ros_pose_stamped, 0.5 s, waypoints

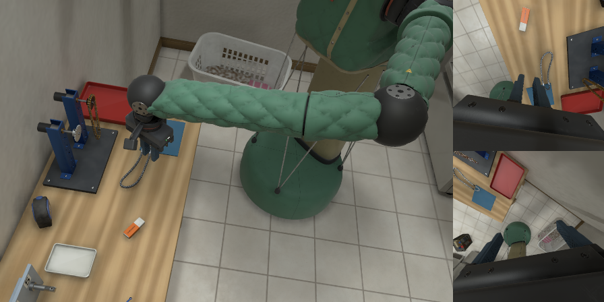R 667 -379 444, 0 0 -100, 0 -100 0, 110. L 891 73 182, 0 1 -100, 28 -96 -1, 19. Camera 1206 612 1032, -45 -41 -79, -78 62 12
right_pose: {position: {x: 0.6668, y: -0.3791, z: 0.4439}, orientation: {x: -1.000, y: 0.001, z: 0.001, w: 0.000}}
right_gripper: {position: 0.1100}
left_pose: {position: {x: 0.8907, y: 0.0729, z: 0.1815}, orientation: {x: -0.990, y: -0.144, z: 0.001, w: 0.003}}
left_gripper: {position: 0.0192}

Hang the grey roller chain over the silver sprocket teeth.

right_pose: {position: {x: 0.6668, y: -0.3789, z: 0.4439}, orientation: {x: -1.000, y: 0.001, z: 0.000, w: 0.000}}
left_pose: {position: {x: 0.9058, y: 0.0033, z: 0.0834}, orientation: {x: -0.984, y: -0.179, z: 0.001, w: 0.002}}
